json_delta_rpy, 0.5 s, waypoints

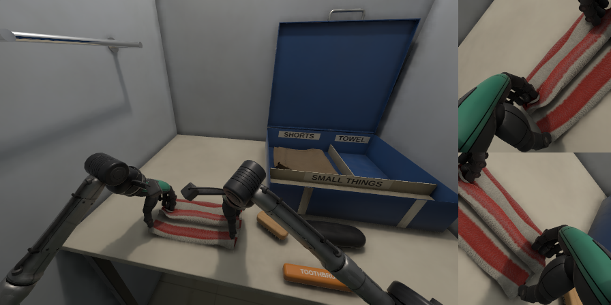R 522 -4 40, -14 -1 -99, 99 10 -14, 63, tips 15 8 124, 21 86 125, 4 86 125, -13 86 121, -28 88 110. L 553 198 39, -13 6 -99, -90 40 14, 63, tips 15 -8 124, 21 -86 126, 4 -86 125, -13 -86 122, -28 -88 109. Base. Head 0 15. Camera 213 0 444, 86 0 -50, 0 -100 0

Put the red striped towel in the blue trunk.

{"right": {"position": {"x": -17.5, "y": 3.0, "z": 1.3}, "rotation": {"roll": -0.1, "pitch": -0.9, "yaw": 0.0}, "grip": 0.66, "thumb": {"thumb_x": 0.2, "thumb_y": -0.6, "thumb_z": -0.3}, "index": {"index_x": -0.2, "index_y": 0.5, "index_z": 0.0}, "middle": {"middle_x": 0.0, "middle_y": 0.4, "middle_z": -0.1}, "ring": {"ring_x": -0.1, "ring_y": 0.1, "ring_z": 0.0}, "little": {"little_x": 0.1, "little_y": 0.0, "little_z": 0.1}}, "left": {"position": {"x": -18.2, "y": 3.3, "z": 1.4}, "rotation": {"roll": -0.5, "pitch": -0.4, "yaw": 0.0}, "thumb": {"thumb_x": -0.1, "thumb_y": 0.7, "thumb_z": -0.2}, "index": {"index_x": 0.4, "index_y": -0.4, "index_z": -0.1}, "middle": {"middle_x": 0.4, "middle_y": 0.1, "middle_z": -0.2}, "ring": {"ring_x": 0.2, "ring_y": 0.7, "ring_z": -0.1}, "little": {"little_x": 0.4, "little_y": -0.1, "little_z": -0.4}}, "base": {"forward": 0.3, "left": -0.1, "turn_left": 0.0}}
